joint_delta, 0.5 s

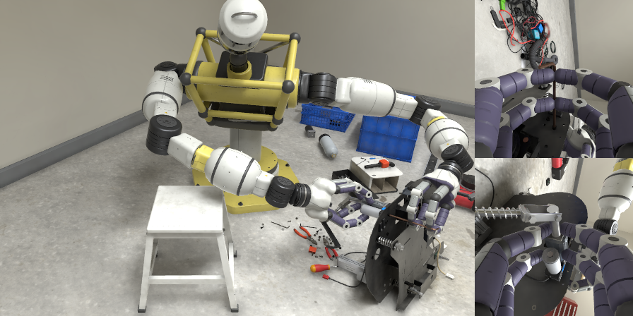R joints 112 -13 -105 68 -7 30 75, 600 532 347, -37 88 -29, -33 17 93, 12, tips 29 -15 234, 29 23 235, -29 28 234, -29 -31 234. L joints 151 113 -125 111 -54 36 -63, 743 699 387, 80 -47 -37, 23 -33 92, 0, tips 30 11 210, 29 -11 210, -29 -9 211, -29 12 211. Torso joints 13. Camera 1892 289 1221, -86 -15 -49, -18 98 2

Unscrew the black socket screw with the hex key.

R511496493497500505510488t500521490i500454473m500467487r499538484 L406352678532168768927500t500492495i500514492m500513492r500486492
